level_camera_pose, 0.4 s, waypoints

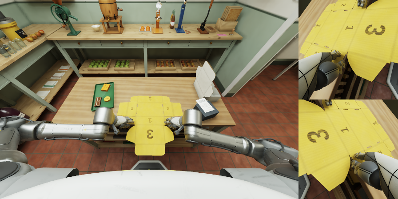R 173 642 224, 18 93 -33, -43 38 82, 38, tips 30 105 101, 28 152 109, 6 165 110, -19 157 105. L -185 642 231, -22 93 -31, -54 -38 -75, 40, tips 30 -105 101, 28 -155 105, 5 -166 110, -19 -157 105. Base. Head 0 52. Camera 1476, 0 79 61, 100 0 0
R543660306518593467457538582038t500500500i500500500m500500500r500500500 L454660308478593469446462425040t500500500i500500500m500500500r500500500 B500500500 E500500

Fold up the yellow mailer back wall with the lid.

R543653312519593468450537578035i501503496m501497505 L454653313477593470441463428036m503505505 E500499
